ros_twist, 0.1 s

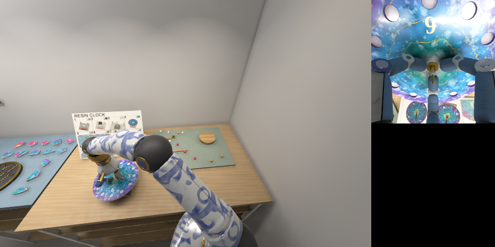R 383 474 72, 0 0 -100, 50 87 0, 23, tips 0 -20 133, 17 10 132, -17 10 132. Base. Camera 25 143 705, 77 -8 -64, -10 -99 0

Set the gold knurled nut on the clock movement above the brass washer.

twist: {linear: {x: 0.000, y: 0.001, z: 0.053}, angular: {x: 0.00, y: 0.00, z: 0.00}}
gripper: {position: 0.024}
thumb: {thumb_x: 0.000, thumb_y: 0.000, thumb_z: 0.000}
index: {index_x: 0.000, index_y: 0.000, index_z: 0.000}
middle: {middle_x: 0.000, middle_y: 0.000, middle_z: 0.000}
cmd_vel: {linear: {x: 0.000, y: 0.000}, angular: {z: 0.00}}
